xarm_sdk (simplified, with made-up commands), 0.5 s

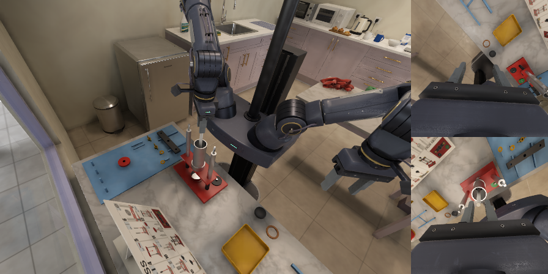R 361 17 333, 0 0 -100, -49 -87 0, 25. L 253 441 365, 0 0 -100, 65 -76 0, 63. Base. Camera 713 362 762, -53 -48 -70, -73 67 9
right.set_servo_cartesian([360.5, 17.2, 332.9, -180.0, 0.0, -29.5])
right.set_gripper_position(192)
left.set_servo_cartesian([252.6, 441.4, 365.2, -180.0, 0.1, 40.3])
left.set_gripper_position(488)
base.move(0.0, 0.0, 0.0)

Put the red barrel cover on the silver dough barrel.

right.set_servo_cartesian([408.1, -46.3, 321.1, -180.0, 0.0, -27.9])
right.set_gripper_position(583)
base.move(0.1, 0.0, 0.0)
